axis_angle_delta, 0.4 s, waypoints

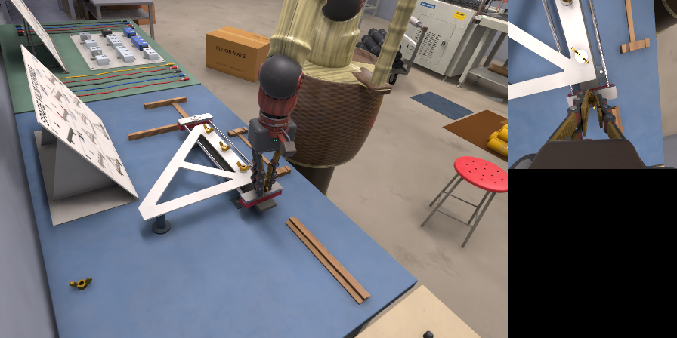R 404 368 89, -2 -1 -100, -100 0 2, 14. Base. Camera 702 879 605, -36 -69 -63, -92 38 11

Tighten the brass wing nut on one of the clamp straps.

position: 0.0 0.0 0.0; rotation: 0.86 -0.51 -0.05 0.2; gripper: 2.6
base: 0.0 0.1 0.0
